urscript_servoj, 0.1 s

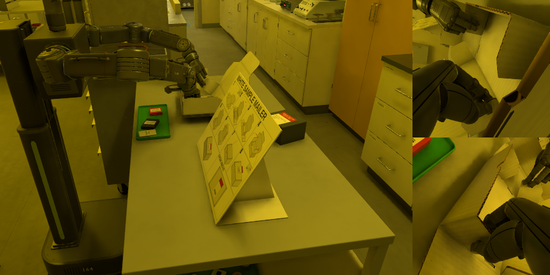R joints 100 36 -118 97 102 -34 -33, 535 -75 34, 20 -11 -97, 13 99 -8, 0, tips 12 34 104, 19 43 104, 5 43 105, -8 36 47, -18 35 43. L joints 83 46 -94 83 120 -40 -88, 612 150 60, 49 -11 -87, 12 99 -6, 0, tips 13 -35 104, 20 -44 106, 5 -44 104, -8 -34 48, -18 -34 44. Torso joints 694. Base. Camera 404 -1365 621, 12 86 -49, 99 -15 -2
servoj([1.7418, 0.6229, -2.0517, 1.6958, 1.7826, -0.5886, -0.5770]) # right
rq_move(255) # right
set_thumb([0.012, 0.034, 0.104]) # right
set_index([0.019, 0.043, 0.104]) # right
set_middle([0.005, 0.043, 0.105]) # right
set_ring([-0.008, 0.036, 0.047]) # right
set_little([-0.018, 0.035, 0.043]) # right
servoj([1.4474, 0.8110, -1.6354, 1.4428, 2.0966, -0.7037, -1.5296]) # left
rq_move(255) # left
set_thumb([0.013, -0.035, 0.104]) # left
set_index([0.020, -0.044, 0.106]) # left
set_middle([0.005, -0.044, 0.104]) # left
set_ring([-0.008, -0.034, 0.048]) # left
set_little([-0.018, -0.034, 0.044]) # left
set_torso([0.694])
set_base([0.000, 0.000, 0.0000])

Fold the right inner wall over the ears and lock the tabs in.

servoj([1.7331, 0.6173, -2.0543, 1.6853, 1.7836, -0.5885, -0.5808]) # right
rq_move(254) # right
set_thumb([0.019, 0.072, 0.076]) # right
set_index([0.016, 0.028, 0.097]) # right
set_middle([0.002, 0.023, 0.091]) # right
set_ring([-0.008, 0.035, 0.047]) # right
set_little([-0.018, 0.036, 0.043]) # right
servoj([1.4182, 0.8475, -1.6498, 1.5243, 2.0480, -0.6227, -1.5276]) # left
set_thumb([0.020, -0.073, 0.076]) # left
set_index([0.014, -0.021, 0.093]) # left
set_middle([0.003, -0.026, 0.093]) # left
set_ring([-0.009, -0.035, 0.047]) # left
set_little([-0.018, -0.035, 0.043]) # left
set_base([0.000, 0.000, -0.0002])
